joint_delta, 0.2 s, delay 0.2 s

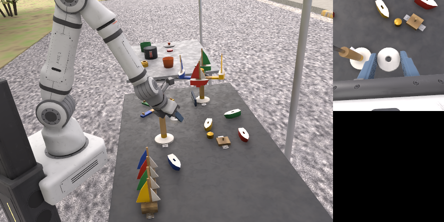R joints 56 16 140 100 27 40, 383 -298 176, 61 -11 -79, -17 -99 0, 46. Torso joints 533. Base. Camera -477 -873 737, 72 52 -46, 55 -83 -9

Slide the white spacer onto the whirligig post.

R410390534348501664490 B500500500
